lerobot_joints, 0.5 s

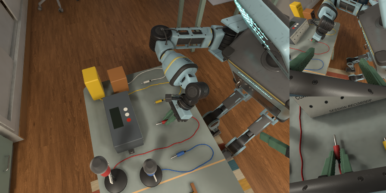R joints 133 30 -96 119 -117 92 103, 530 -112 27, 54 -12 -83, -23 -97 -1, 13. L joints 109 50 -22 114 -48 91 -22, 372 183 295, -8 -83 -55, -98 17 -11, 110. Torso joints 296. Camera 777 170 783, -25 -49 -83, -85 52 -5
{"right_j1.pos": 133.0, "right_j2.pos": 29.8, "right_j3.pos": -95.9, "right_j4.pos": 119.3, "right_j5.pos": -116.5, "right_j6.pos": 92.3, "right_j7.pos": 103.3, "right_grip.pos": 12, "left_j1.pos": 109.5, "left_j2.pos": 50.4, "left_j3.pos": -21.7, "left_j4.pos": 114.5, "left_j5.pos": -47.5, "left_j6.pos": 91.4, "left_j7.pos": -22.4, "left_grip.pos": 100, "t1.pos": 296.1}

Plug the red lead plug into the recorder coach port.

{"right_j1.pos": 133.7, "right_j2.pos": 23.8, "right_j3.pos": -93.7, "right_j4.pos": 103.3, "right_j5.pos": -115.1, "right_j6.pos": 89.2, "right_j7.pos": 92.3, "right_grip.pos": 0, "left_j1.pos": 109.5, "left_j2.pos": 50.4, "left_j3.pos": -21.7, "left_j4.pos": 114.6, "left_j5.pos": -47.5, "left_j6.pos": 91.4, "left_j7.pos": -22.3, "left_grip.pos": 100, "t1.pos": 296.1}
